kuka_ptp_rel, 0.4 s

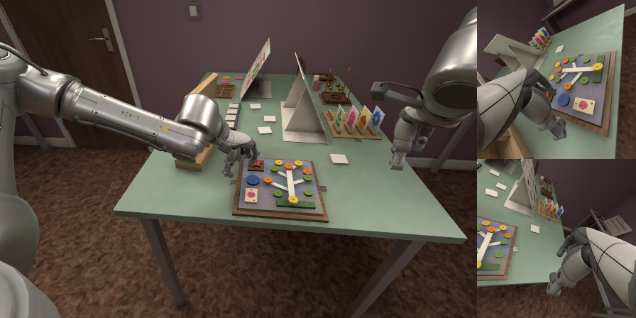R joints 126 57 -109 105 -93 64 -96, 604 -117 243, 0 0 -100, 98 -18 0, 24, tips 15 23 122, 17 79 124, 6 47 80, -11 43 71. L joints 91 78 -103 128 53 -39 62, 604 222 99, 0 0 -100, -88 47 -1, 37, tips 13 -14 128, 16 -88 129, 7 -47 79, -10 -44 71. Torso joints 614. Base. Head 23 37. Camera 135 35 526, 73 31 -61, 39 -92 0

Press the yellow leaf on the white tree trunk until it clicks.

R: PTP_REL {A1 -0.06, A2 -0.05, A3 -0.02, A4 -0.04, A5 -0.04, A6 -0.04, A7 0.02}
R: GRIP(24.2)
L: PTP_REL {A1 1.72, A2 4.18, A3 -1.39, A4 -0.70, A5 5.49, A6 2.45, A7 -7.07}
L: GRIP(38.7)
L: SET_thumb({thumb_x 0.5, thumb_y 1.0, thumb_z -0.1})
L: SET_index({index_x 0.3, index_y -1.1, index_z -0.2})
